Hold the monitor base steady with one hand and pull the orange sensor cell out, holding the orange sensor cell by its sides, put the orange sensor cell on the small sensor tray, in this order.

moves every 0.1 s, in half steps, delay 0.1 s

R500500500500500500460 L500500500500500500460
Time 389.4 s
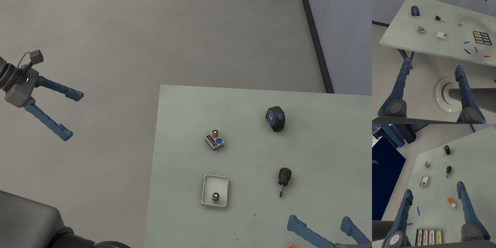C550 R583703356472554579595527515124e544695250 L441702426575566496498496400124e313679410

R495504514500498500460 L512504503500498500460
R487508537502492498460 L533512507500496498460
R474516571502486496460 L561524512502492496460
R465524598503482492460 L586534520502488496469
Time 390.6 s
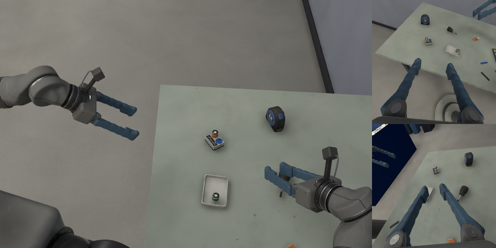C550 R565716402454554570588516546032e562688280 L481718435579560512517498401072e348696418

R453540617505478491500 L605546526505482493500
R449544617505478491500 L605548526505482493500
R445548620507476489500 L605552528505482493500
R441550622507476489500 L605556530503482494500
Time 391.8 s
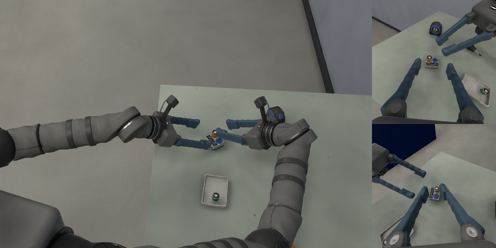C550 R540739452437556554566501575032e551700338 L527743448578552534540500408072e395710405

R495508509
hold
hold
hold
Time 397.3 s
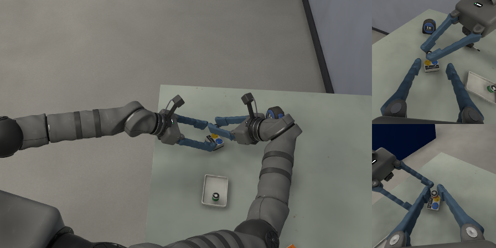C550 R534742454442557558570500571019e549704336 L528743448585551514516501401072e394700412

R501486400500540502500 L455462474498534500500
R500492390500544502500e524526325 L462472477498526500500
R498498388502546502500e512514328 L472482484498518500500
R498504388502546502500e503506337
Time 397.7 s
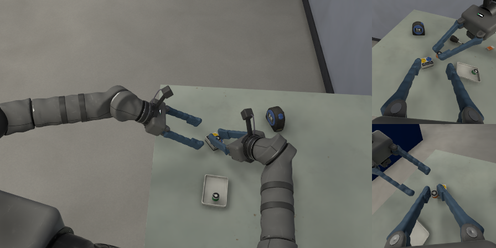C550 R535740437458557570586500552019e554709309 L521738444586552501501500400072e387697416

R498512394502544502500e494500352 L494496497500506500500
R499518404500540502500e484502373 L500500498
R499524422500532502500
R501524442500526502500
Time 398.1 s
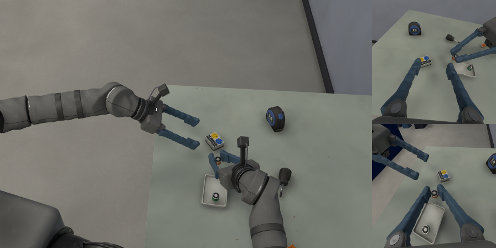C550 R535742422474556578595500532019e552710286 L520738444586551499498500400072e386697416

R501522464500518500500
R500514482
hold
hold
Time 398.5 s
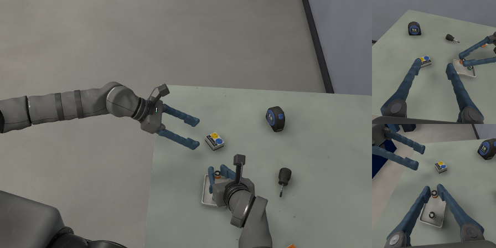C550 R535745416481556581597500523019e549711280 L520738444586552499498500400072e386697416

hold
R500514498
R500526498
R500536498
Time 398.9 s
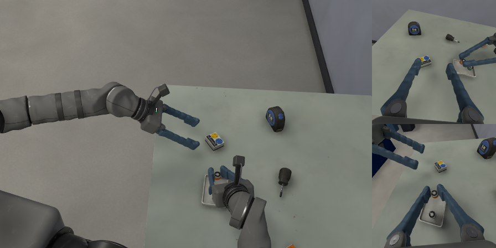C550 R535748416481556580597500523019e549712280 L520738444586552499498500400072e386697416

R500534498
R498528500
R500522500
R500514500
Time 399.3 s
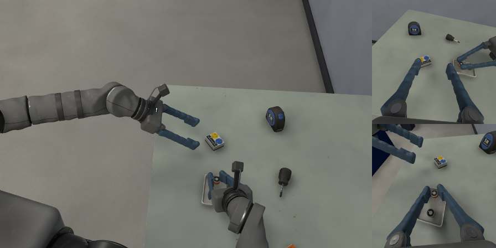C550 R535752416481556580597500523019e547714280 L520738444586552499498500400072e386697416

R500508500
hold
R500502500
hold
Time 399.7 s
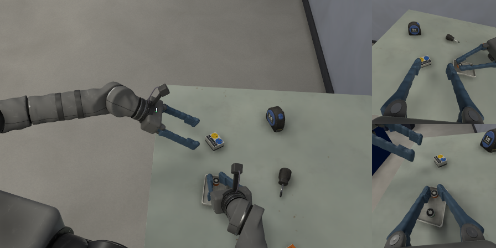C550 R535753416481556581597500523019e547714280 L520738444586552499498500400072e386697416

hold
R500502500500500500510
hold
hold
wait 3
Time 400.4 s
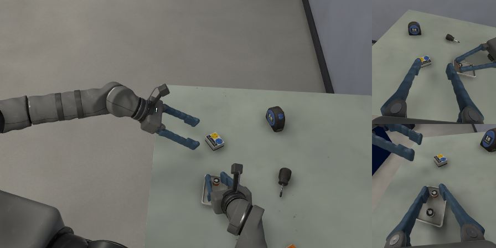C550 R535754416481556580597500523029e546714280 L520738444586552499498500400072e386697416

R502488496
R503468490
R507444471
R511422451
R514420436500500500531
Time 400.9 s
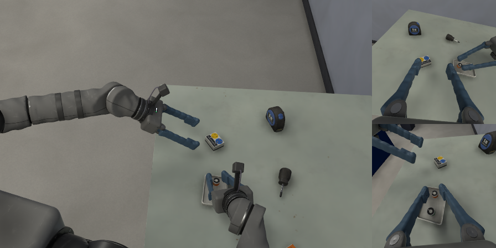C550 R536748413482556581597500522029e549710276 L520738444586552499498500400072e386697416

R514428434
R509450449
R505472469
hold
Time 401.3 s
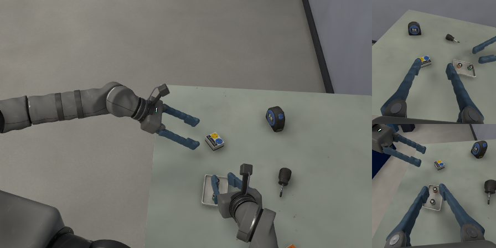C550 R538737403482556581598500522047e551701267 L520738444586552499498500400072e386697416

hold
hold
hold
hold
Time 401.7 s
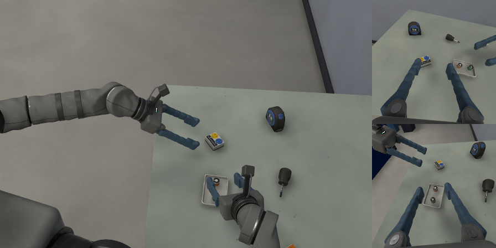C550 R538736402482556581597500522060e551701266 L520738444586552499498500400072e386697416

hold
hold
hold
hold
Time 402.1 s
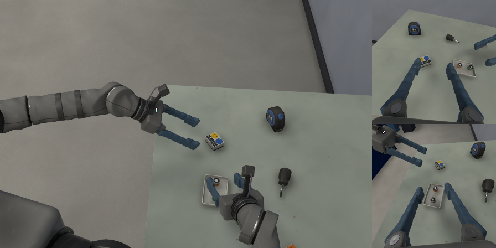C550 R538736402482556581597500522060e551701266 L520738444586552499498500400072e386697416

hold
hold
hold
hold
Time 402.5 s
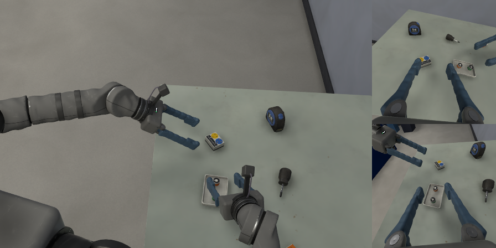C550 R538736402482556581597500522060e551701266 L520738444586552499498500400072e386697416

done
